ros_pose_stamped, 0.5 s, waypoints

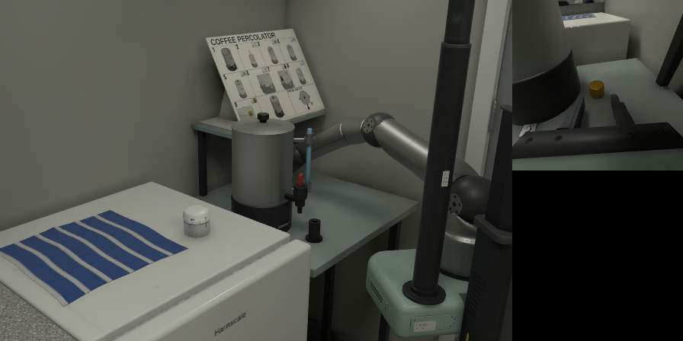R 567 431 35, -52 77 -36, 83 56 1, 44. Base. Camera -1017 660 686, 93 -14 -34, -15 -99 1
pose: {position: {x: 0.5671, y: 0.4309, z: 0.0350}, orientation: {x: -0.385, y: -0.729, z: -0.267, w: 0.499}}
gripper: {position: 0.0437}
base: {forward: 0.0000, left: 0.0000, turn_left: 0.000}

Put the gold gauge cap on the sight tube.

pose: {position: {x: 0.5364, y: 0.4761, z: 0.0229}, orientation: {x: -0.385, y: -0.727, z: -0.266, w: 0.503}}
